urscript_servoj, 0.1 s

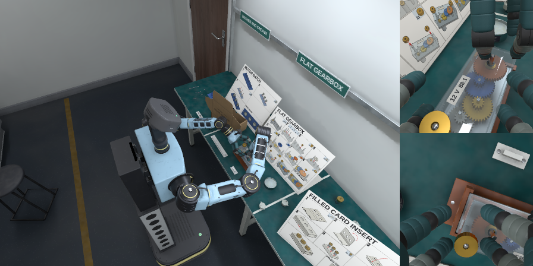R joints 76 13 -73 65 76 -104 -61, 532 -73 98, -13 -5 -99, -35 94 0, 26, tips 19 -21 131, 19 21 131, -19 21 131, -19 -22 131. L joints 29 31 -37 102 68 -53 60, 535 18 89, 38 -76 -53, -90 -44 -1, 75, tips 19 45 131, 19 -46 131, -19 -41 132, -19 39 132. Torso joints 660. Base. Camera -24 -658 1259, 24 60 -76, 91 -42 -4
servoj([1.3345, 0.2300, -1.2737, 1.1343, 1.3243, -1.8076, -1.0603]) # right
rq_move(196) # right
set_thumb([0.019, -0.021, 0.131]) # right
set_index([0.019, 0.021, 0.131]) # right
set_middle([-0.019, 0.021, 0.131]) # right
set_ring([-0.019, -0.022, 0.131]) # right
servoj([0.5041, 0.5407, -0.6537, 1.7877, 1.1847, -0.9174, 1.0531]) # left
rq_move(84) # left
set_thumb([0.019, 0.045, 0.131]) # left
set_index([0.019, -0.046, 0.131]) # left
set_middle([-0.019, -0.041, 0.132]) # left
set_ring([-0.019, 0.039, 0.132]) # left
set_torso([0.660])
set_base([0.000, 0.000, 0.0000])

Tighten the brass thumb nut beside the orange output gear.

servoj([1.3347, 0.2309, -1.2737, 1.1368, 1.3250, -1.8079, -1.0575]) # right
rq_move(223) # right
set_thumb([0.019, -0.016, 0.131]) # right
set_index([0.019, 0.014, 0.131]) # right
set_middle([-0.019, 0.011, 0.131]) # right
set_ring([-0.019, -0.017, 0.131]) # right
servoj([0.4948, 0.5432, -0.6525, 1.7994, 1.1655, -0.9100, 1.0777]) # left
set_thumb([0.019, 0.046, 0.131]) # left
set_middle([-0.019, -0.026, 0.131]) # left
set_ring([-0.019, 0.025, 0.131]) # left
set_base([0.000, 0.000, 0.0003])
